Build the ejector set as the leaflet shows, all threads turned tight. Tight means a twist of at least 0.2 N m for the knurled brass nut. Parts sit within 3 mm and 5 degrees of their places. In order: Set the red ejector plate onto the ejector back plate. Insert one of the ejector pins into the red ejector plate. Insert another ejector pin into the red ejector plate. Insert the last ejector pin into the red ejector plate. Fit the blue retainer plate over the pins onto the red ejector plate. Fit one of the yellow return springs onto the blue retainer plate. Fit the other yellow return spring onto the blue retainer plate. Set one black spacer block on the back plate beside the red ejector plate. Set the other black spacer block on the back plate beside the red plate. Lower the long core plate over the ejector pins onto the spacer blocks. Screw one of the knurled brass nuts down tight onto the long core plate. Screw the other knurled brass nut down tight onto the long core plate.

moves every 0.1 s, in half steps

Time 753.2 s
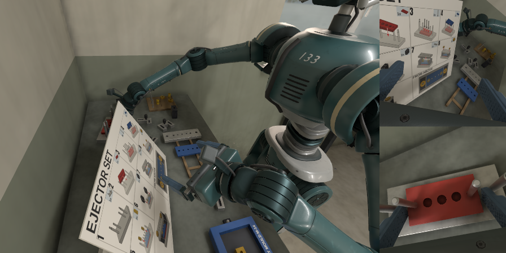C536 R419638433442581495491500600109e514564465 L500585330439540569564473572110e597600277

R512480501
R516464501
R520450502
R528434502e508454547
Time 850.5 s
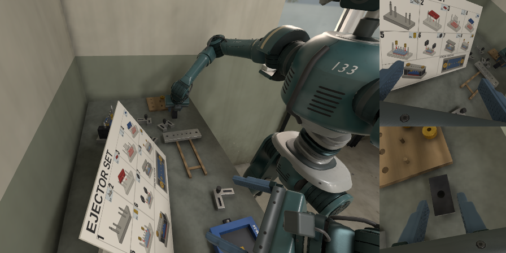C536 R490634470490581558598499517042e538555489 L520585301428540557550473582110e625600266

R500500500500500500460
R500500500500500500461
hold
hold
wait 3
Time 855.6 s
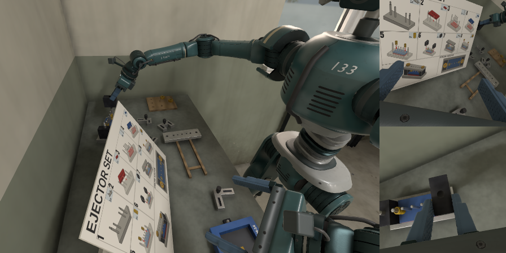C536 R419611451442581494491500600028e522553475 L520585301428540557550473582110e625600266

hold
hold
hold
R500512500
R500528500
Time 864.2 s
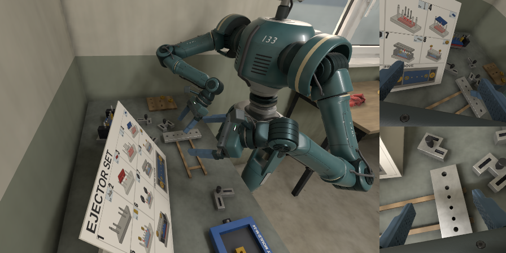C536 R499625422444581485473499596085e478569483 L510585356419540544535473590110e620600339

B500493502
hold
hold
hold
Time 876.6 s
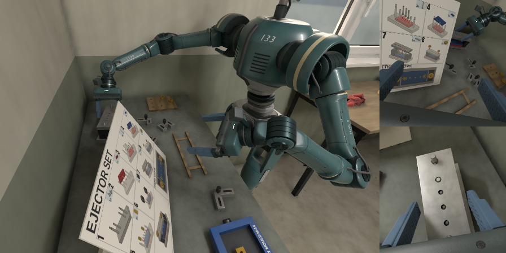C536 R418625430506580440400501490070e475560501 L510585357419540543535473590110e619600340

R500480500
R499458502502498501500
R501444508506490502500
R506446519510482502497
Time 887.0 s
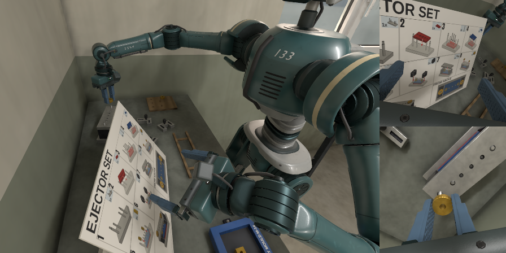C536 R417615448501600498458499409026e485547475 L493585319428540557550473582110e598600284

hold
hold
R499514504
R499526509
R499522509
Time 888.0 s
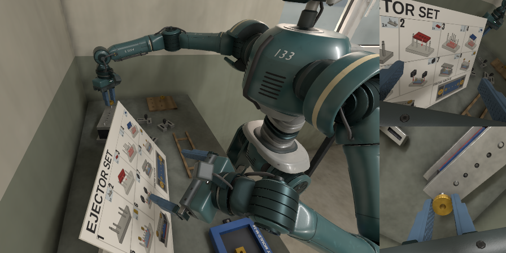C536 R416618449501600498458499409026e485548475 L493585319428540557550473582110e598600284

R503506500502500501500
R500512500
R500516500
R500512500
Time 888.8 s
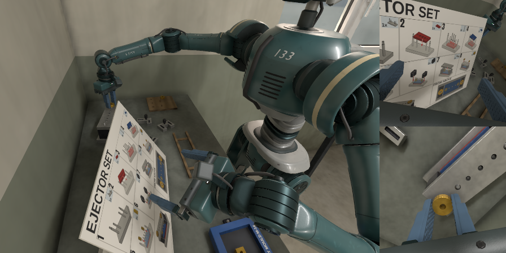C536 R417621449500600499458499409026e485550475 L493585319428540557550473582110e598600284

R500504500
R500508500500508500500
R500506500500544500500
R502504501500584500500
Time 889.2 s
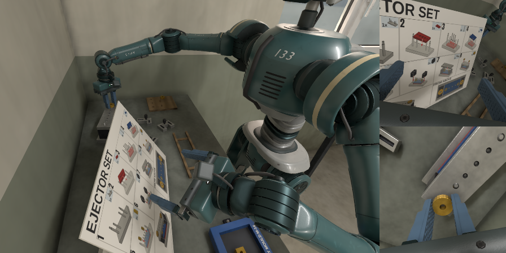C536 R417622449500600499440499420026e485550475 L493585319428540557550473582110e598600284

R502504501498604499500
R502504501497610500500
R502504501500610500500
R502504501500610500500
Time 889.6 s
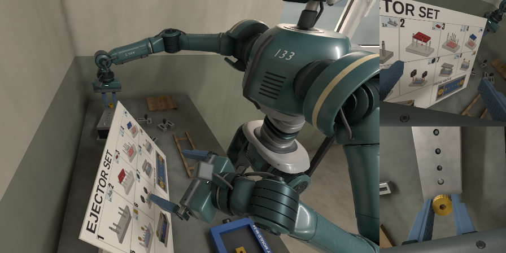C536 R416622449500600499401500485026e485550475 L493585319428540557550473582110e598600284

R502504501500610500500
R502504501500610500500
R502504501500610500500e500494500
R503504502498610499500
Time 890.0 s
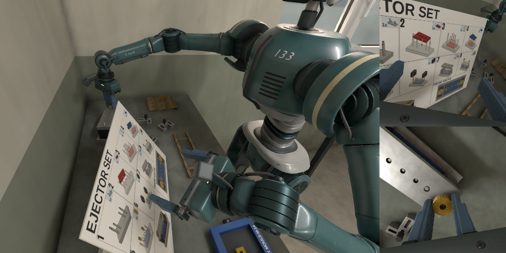C536 R416622449500600499420501560026e485550475 L493585319428540557550473582110e598600284

R503504502498610499500
R503504502498610499500
R503504502498610499500
R503504502498612499500
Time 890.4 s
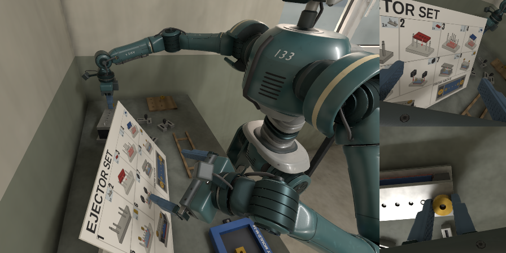C536 R416622449500600498487502599026e485549475 L493585319428540557550473582110e598600284

R503504502500610497500
R503504502500610497500
R503504502498610499500
R503504502500610500500e499496502
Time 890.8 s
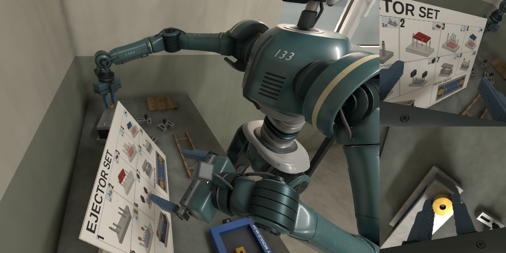C536 R416622449500600499553501585026e485549475 L493585319428540557550473582110e598600284

R504504501498610499500
R503504500498610499500
R503504500498610499500
R502504501498610499500
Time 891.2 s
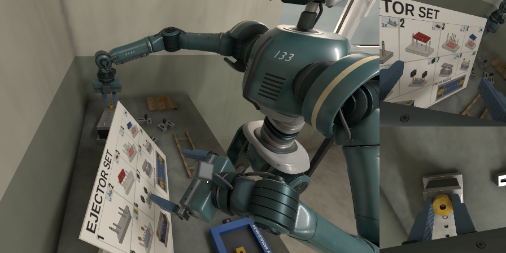C536 R416622449500600499599500512026e485549475 L493585319428540557550473582110e598600284

R502504501498610499500
R502504501498610499500e498492496
R502504501498610499500
R502504501498602499500
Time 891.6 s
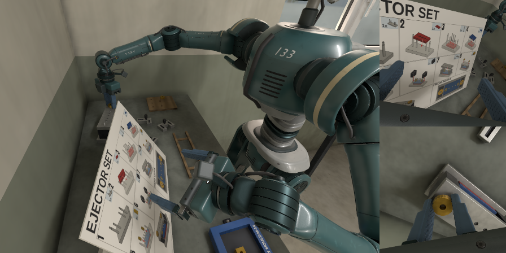C536 R416622449500600498578499438026e485547474 L493585319428540557550473582110e599599284

R502504501500566497500
R502504501501526498500
hold
hold
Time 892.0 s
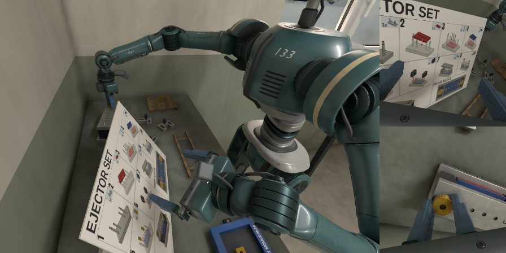C536 R416622449500600499564499423026e485547474 L493585319428540557550473582110e599599285

R502504501500498500510
R502504501500498500508
hold
R500500500
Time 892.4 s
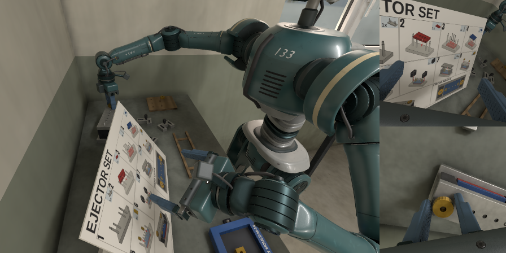C536 R417623450500600499564499423034e485547475 L493585319428540557550473582110e599599285

R500500500500492500500
R500500500500454500500
R500498500500414500500
R500498500500392500500
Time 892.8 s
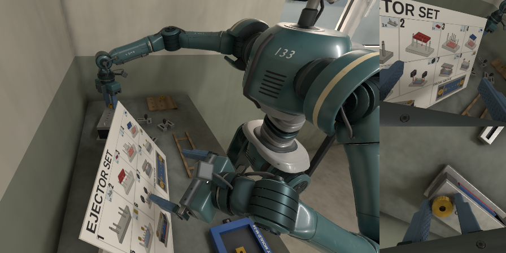C536 R417623450500600498585499447034e485548475 L493585319428540557550473582110e599599285

R500500500500386500500
R500500500502386501500
R500500500502386501500
R500500500502386501500
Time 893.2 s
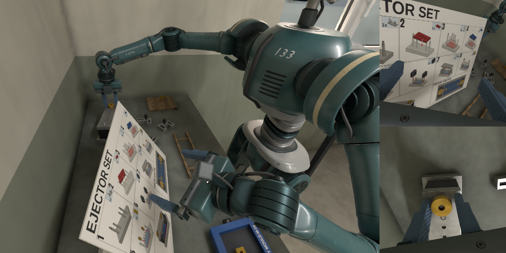C536 R417623450500600499593500536034e485548475 L493585319428540557550473582110e599599285

R500500500501386498500
R498500499500386500500
R498500499500388500500
R500500500502388501500
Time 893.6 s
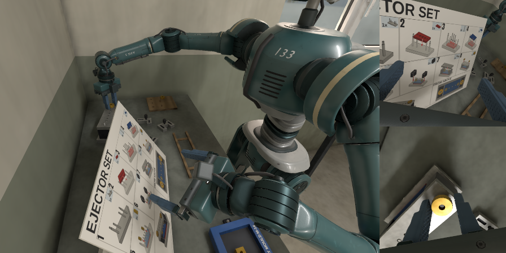C536 R417623450501600498537501593034e485549475 L493585319428540557550473582110e599599285

R500498500502386501500
R500498500500386500500
R500500500500386500500
R500502500500386500500
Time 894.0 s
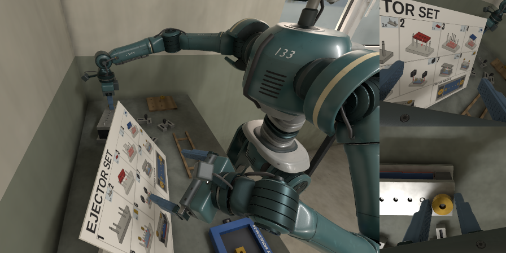C536 R417622449500600499466502594034e485550475 L493585319428540557550473582110e599599285

R500500500500386500500
R500498500502386501500
R500498500502388501500
R500500500500388500500
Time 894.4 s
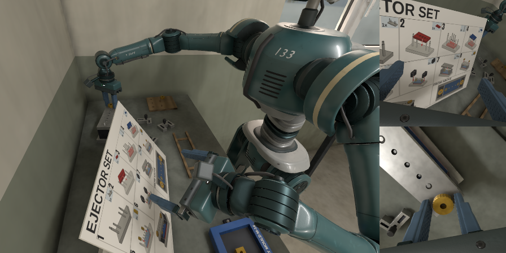C536 R417622449500600499408501540034e485550475 L493585319428540557550473582110e599599285

R500500500500386500500
R500500500500386500500
R500500500500386500500e498492499
R500500500502386501500
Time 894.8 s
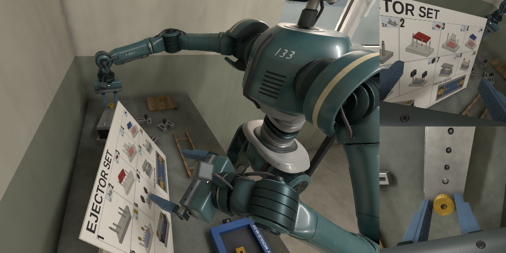C536 R417622450500600498413499450034e485550475 L493585319428540557550473582110e599599284

R498498499502386501500
R500498500501388498500
R500500500501388498500
R500500500500386500500
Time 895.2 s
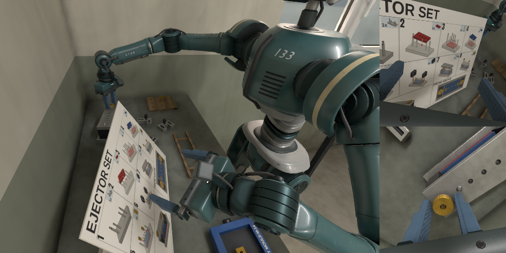C536 R417622449501600499477499403034e485550475 L493585319428540557550473582110e598599284

R500500500500394500500
R502500501500432500500
hold
R500500500500496500500
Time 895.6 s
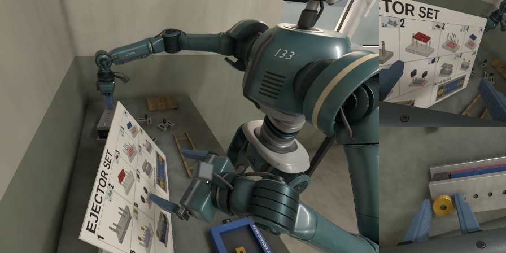C536 R417622450501600498517498402034e485550475 L493585319428540557550473582110e599599284

R500500500500500500466
hold
hold
hold
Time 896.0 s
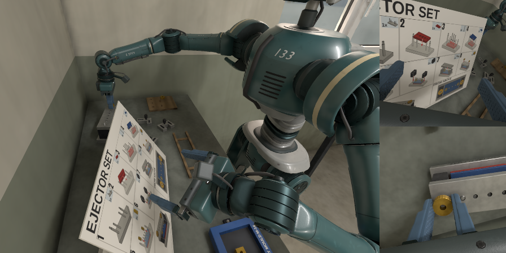C536 R417622449501600498518498402026e485550475 L493585319428540557550473582110e599599284

R499500502500508500500
R499500502500546500500
R499500502500588500500
R499500502500608500500
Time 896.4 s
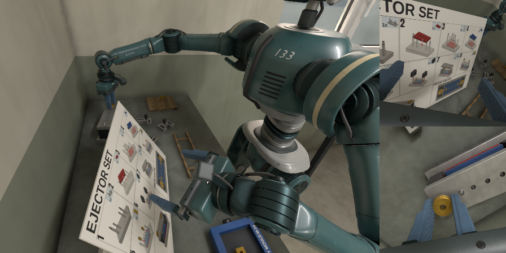C536 R417622449501600498476499403026e485550475 L493585319428540557550473582110e599599284

R499500502500614500500
R499500502500614500500
R499500502500614500500
R500500503500616500500
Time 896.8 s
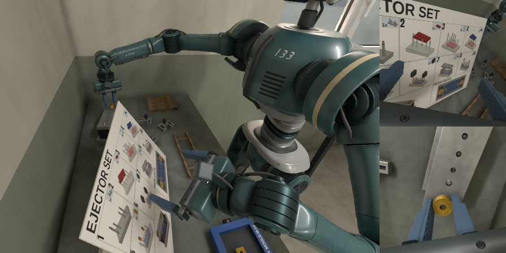C536 R417622449500600499413500451026e485550475 L493585319428540557550473582110e599599284

R500500503500616500500e500490500
R500500503500614500500
R502500504500614500500
R502500504498616499500
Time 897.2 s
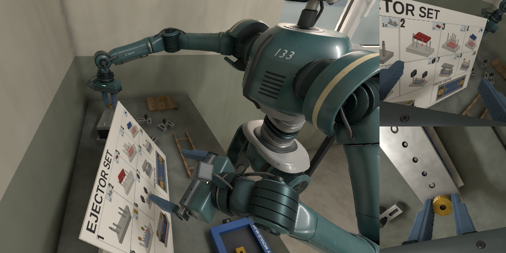C536 R416622449500600499405501530026e485549474 L493585319428540557550473582110e599599284

R502500504498614499500
R502500504500614500500
R503502502500616500500
R505502503500616500500
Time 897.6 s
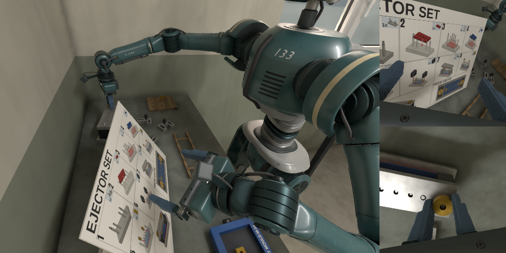C536 R416622449500600499458501591026e485549475 L493585319428540557550473582110e599599284

R505502503498614499500
R505502503500614497500
R506502502500614497500
R504502501498614499500
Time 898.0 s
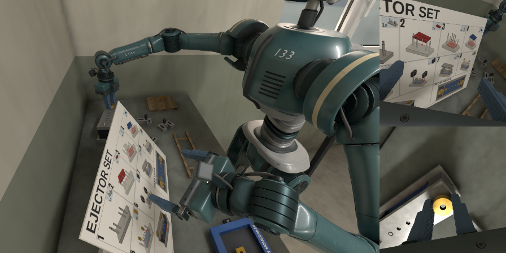C536 R416622449500600499537501593026e485549475 L493585319428540557550473582110e599599284

R504502501498614499500e498490499
R504502501498616499500
R504502501498614499500
R504502501498614499500
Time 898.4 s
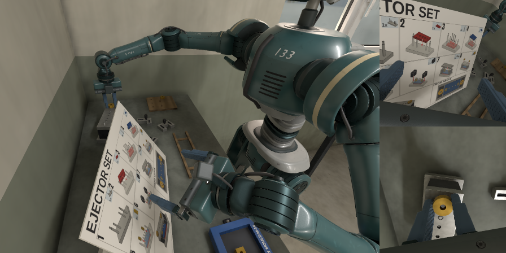C536 R416622450500600499593500536026e485548475 L493585319428540557550473582110e599599284

R503502500498614499500
R503502500498614499500
R503502500498614499500
R503502500498614499500
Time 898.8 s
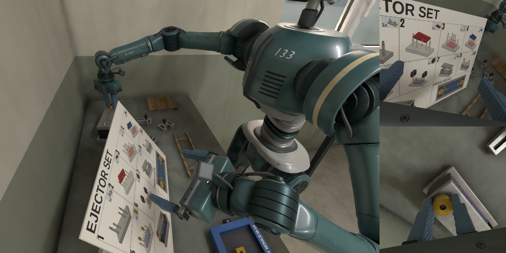C536 R417622450500600499589499455026e485548474 L493585319428540557550473582110e599599284

R501502498498606499500
R501502498498568499500
R500502500500526500500
hold
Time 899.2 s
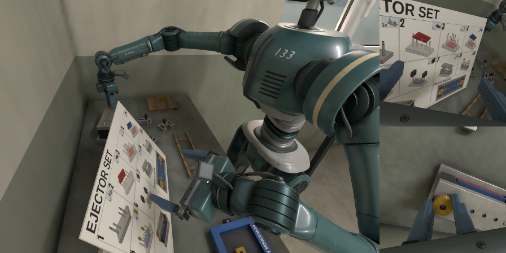C536 R417622450500600499564499423026e485548474 L493585319428540557550473582110e599599284

hold
R500502500498500499510
R500502500500500500508
hold
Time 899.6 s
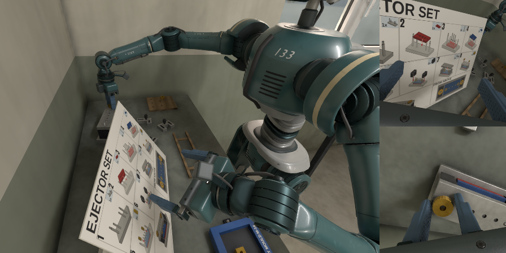C536 R417623449501600499564499423034e485548474 L493585319428540557550473582110e599599284

R500498500
R500498500500492500500
R500498500500454500500
R500500500500414500500
